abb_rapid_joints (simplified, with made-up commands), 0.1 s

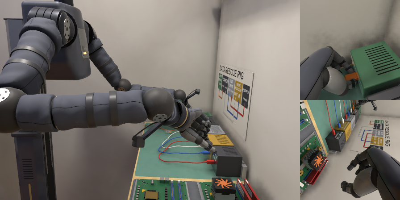R joints -5 55 6 99 97 -48 -114, 533 -402 213, 78 -7 -63, 9 100 0, 16, tips 15 25 125, 15 69 126, 7 43 74, -10 40 66, -22 39 60. L joints 31 10 -13 56 -27 -67 113, 671 351 46, 47 -2 -88, -5 -100 0, 5, tips 12 -32 124, 16 -58 126, 7 -45 62, -10 -43 55, -22 -42 51. Torso joints 819. Base. Camera 341 -974 466, 5 97 -22, 100 -4 2
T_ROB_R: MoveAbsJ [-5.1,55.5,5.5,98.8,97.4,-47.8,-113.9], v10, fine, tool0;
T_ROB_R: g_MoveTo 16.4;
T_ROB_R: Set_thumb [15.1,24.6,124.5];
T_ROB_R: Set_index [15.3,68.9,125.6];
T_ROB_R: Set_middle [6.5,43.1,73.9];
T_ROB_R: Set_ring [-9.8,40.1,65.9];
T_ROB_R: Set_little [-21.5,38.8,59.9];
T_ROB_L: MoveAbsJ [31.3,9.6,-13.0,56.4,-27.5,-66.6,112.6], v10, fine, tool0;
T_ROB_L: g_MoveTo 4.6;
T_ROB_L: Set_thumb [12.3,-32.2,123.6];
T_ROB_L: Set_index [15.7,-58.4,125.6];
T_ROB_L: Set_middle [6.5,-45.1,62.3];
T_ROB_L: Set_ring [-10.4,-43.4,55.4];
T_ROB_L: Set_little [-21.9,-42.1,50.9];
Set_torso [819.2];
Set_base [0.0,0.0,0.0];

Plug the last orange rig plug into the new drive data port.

T_ROB_R: MoveAbsJ [-4.8,55.4,5.3,98.6,97.4,-47.9,-114.0], v20, fine, tool0;
T_ROB_R: g_MoveTo 16.9;
T_ROB_R: Set_thumb [15.3,24.4,124.6];
T_ROB_R: Set_index [15.0,69.2,125.6];
T_ROB_R: Set_middle [6.4,43.3,73.3];
T_ROB_R: Set_ring [-9.6,40.9,65.2];
T_ROB_R: Set_little [-21.3,38.8,60.0];
T_ROB_L: MoveAbsJ [30.2,10.1,-13.3,58.0,-27.0,-65.6,111.4], v80, fine, tool0;
T_ROB_L: g_MoveTo 0.0;
T_ROB_L: Set_thumb [18.8,-61.5,111.1];
T_ROB_L: Set_index [21.8,-28.3,110.9];
T_ROB_L: Set_middle [6.5,-45.2,62.3];
T_ROB_L: Set_ring [-10.8,-42.8,55.9];
T_ROB_L: Set_little [-21.4,-42.0,51.3];
Set_base [0.2,0.0,-0.1];
